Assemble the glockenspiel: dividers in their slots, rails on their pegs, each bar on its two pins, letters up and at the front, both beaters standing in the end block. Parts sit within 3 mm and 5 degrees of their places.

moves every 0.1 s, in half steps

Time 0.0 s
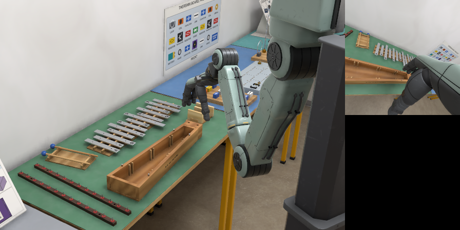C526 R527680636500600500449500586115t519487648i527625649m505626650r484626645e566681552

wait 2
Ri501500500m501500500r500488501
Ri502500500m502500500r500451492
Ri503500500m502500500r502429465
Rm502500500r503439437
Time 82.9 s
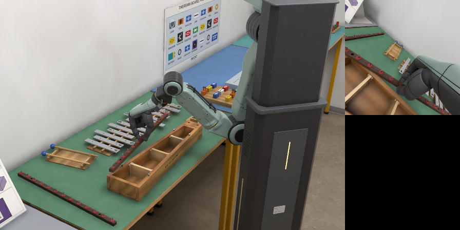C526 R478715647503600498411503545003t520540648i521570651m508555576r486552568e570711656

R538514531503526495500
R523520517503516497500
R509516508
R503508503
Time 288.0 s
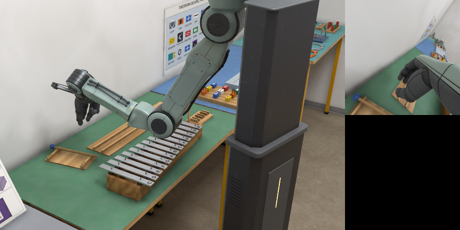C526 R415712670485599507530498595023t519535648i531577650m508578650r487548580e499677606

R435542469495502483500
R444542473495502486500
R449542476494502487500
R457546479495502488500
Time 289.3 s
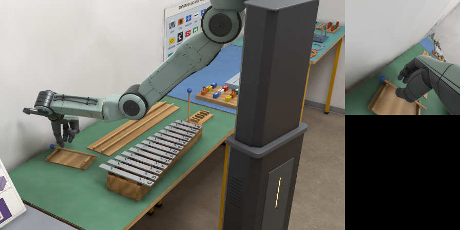C526 R398731661500600502532498595023t519535648i531577650m508578650r487548580e475662607

R494522500500504500500
R497524500
R500524500
R500520500
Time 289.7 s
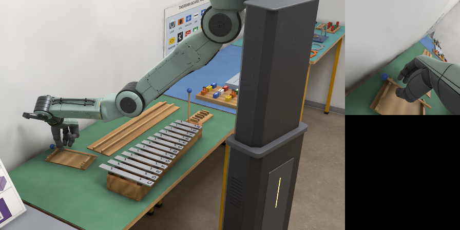C526 R398737661501600502534498594023t519535648i531577650m508578650r487548580e472659608

R500514500
R500510500
R500506500
hold
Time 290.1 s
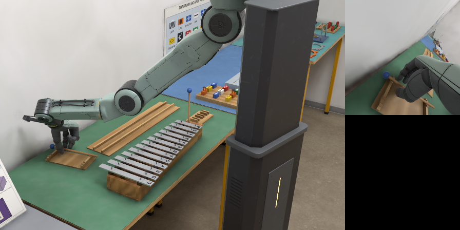C526 R398739661501600502534498594023t519535648i531577650m508578650r487548580e471658608

hold
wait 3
Rt500503500i500495499m500497500
Rt500504500i500494499m500496500
Rt500504500i500494500m500496500
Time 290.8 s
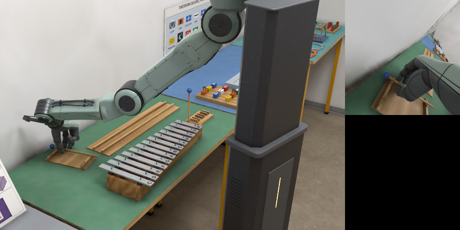C526 R398739661501600502534498594017t520538648i531572649m508575650r487548580e471658608

Rt500504500i499496500m500495500
Rt500503500i499496500m500495500
Rt500503500i500495500m500495500
Rt500504500i500496500m500495500
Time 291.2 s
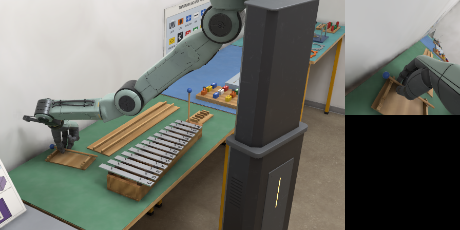C526 R398739661501600502534498594008t520541648i531567650m508569650r487548580e471658608

Ri500495500m500495500
Rt500499500i500499500m500495500
R500502500t500501500m500499500
Rt500506499i499498499m500499499r500500499
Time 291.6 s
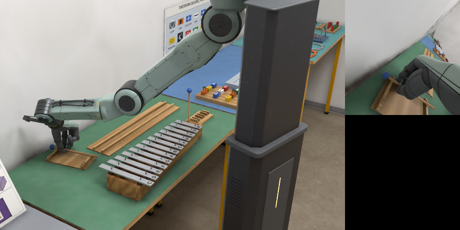C526 R398739661501600502534498594006t520541649i531566650m508566650r487548580e471658608

Rt501511497i499496498m499498498r500500497
Rt501513496i499494498m499496498r500500496
hold
Ri499493498m500494498r500500496
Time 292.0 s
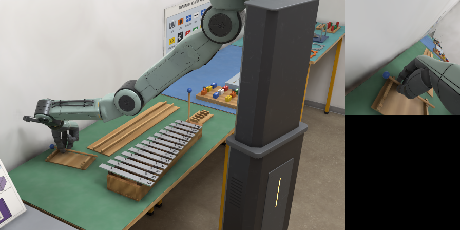C526 R398739661501600502534498594003t520544648i531566650m508566650r487548576e471658608

hold
Rr500500497
Rr500501497
hold
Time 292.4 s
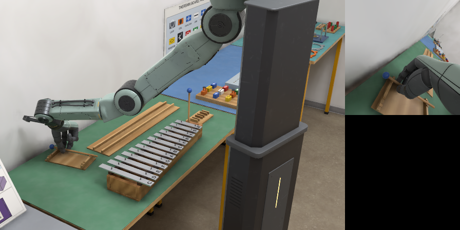C526 R398739661501600502534498594003t520543648i531565650m508566650r487549572e471658608

R500490500r500501497
R500472500
R511462509497500497500r500501497
R525462526492502497500
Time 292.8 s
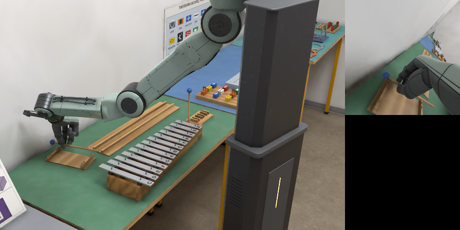C526 R399733663502600501534499594003t520543648i531565650m508566650r487550568e473660608

R545470548483502496500
R568480571473502494500r499502499
R583486582468500497500
R593490584466498501500
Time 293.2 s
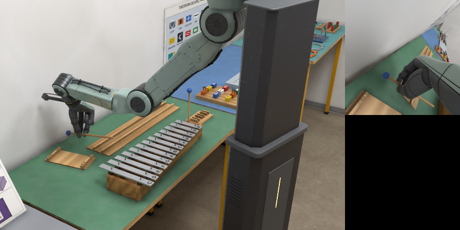C526 R415729678504598480535518592003t520543648i531565650m508566650r486552567e481664618

R596490584467496508500
R597486582465494515500
R594482582469492522500
R592478579474492528500
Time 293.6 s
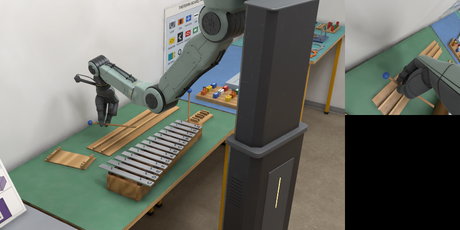C526 R436725695493589456525544586003t520543648i531565650m508566650r486552567e495667631

R593472575480494534500
R595466574485494537500
R598464571492494539500
R599462567496498541500
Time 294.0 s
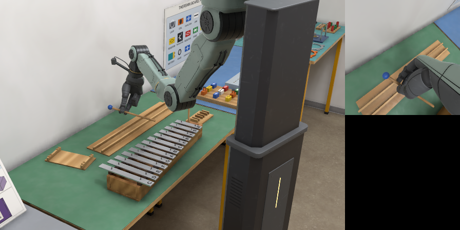C526 R456717711470579447506557582003t520543648i531565650m508566650r486552567e512670640

R601462560500500540500
R604460554505502539500
R606460548508506539500
R611462541509510537500
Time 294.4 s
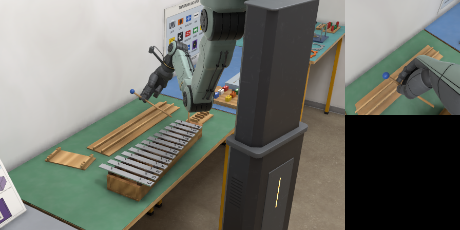C526 R478707723446568451491554584003t520543648i531565650m508566650r486552567e529672642

R614462532511512536500
R616462523509516537500
R617468508506520540500
R619470499503524543500
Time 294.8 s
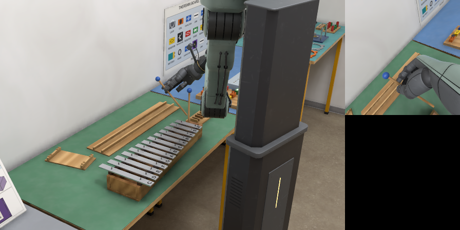C526 R503698728422552464488544589003t520543648i531565650m508566650r486552567e544676638

R619476483496528546500
R617480469491532550500
R606488462487532552500
R586500461484528549500
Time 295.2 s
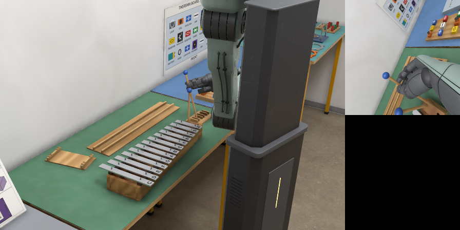C526 R528693722403517483493546588003t520543648i531565650m508566650r486552567e554680625

R562514467486520539500
R534524478490510525500t502512497i498494498m499494497
R513524491495504512500
R503512497
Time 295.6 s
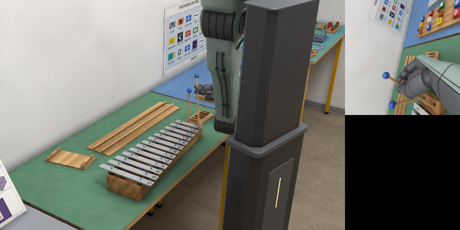C526 R535696719400500490492550586003t520543649i531565650m508565650r486552567e556682619

R501504499497500500500
R500500500
hold
hold
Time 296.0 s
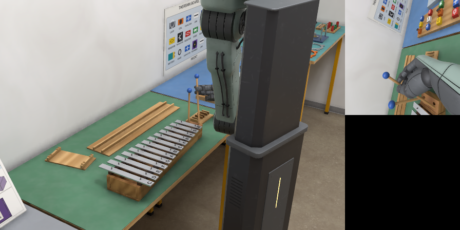C526 R535696719400500490492551586003t520543649i531565650m508565650r486552567e556682619

R497500500
hold
hold
R499506501503500503500
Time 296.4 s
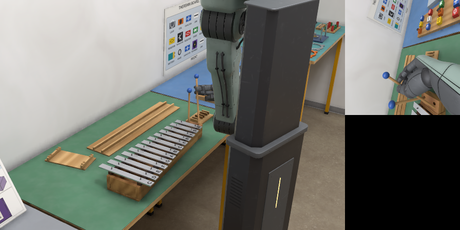C526 R534696719400500490492551586003t520543649i531565650m508565650r486552567e556682619

R498510504502502506500
R498510507
R498510510
R498508510
